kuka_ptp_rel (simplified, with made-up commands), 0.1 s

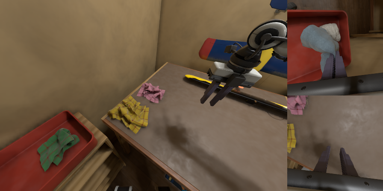R joints 106 62 -94 108 -77 93 62, 434 -284 981, 2 8 -100, -26 -96 -8, 30. L joints 59 120 -65 129 88 -106 -114, 121 552 953, -41 28 -86, -71 49 50, 3. Torso joints 329. Base. Head 0 45. Camera 151 0 1301, 71 0 -71, 0 -100 0

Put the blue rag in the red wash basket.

R: PTP_REL {A1 -0.09, A2 0.01, A3 -0.05, A4 0.07, A5 -0.09, A6 -0.12, A7 0.03}
L: PTP_REL {A1 -2.96, A2 -0.28, A3 -0.30, A4 -0.17, A5 -1.08, A6 1.51, A7 0.71}
L: GRIP(0.0)
SET_torso({t1 1.0})
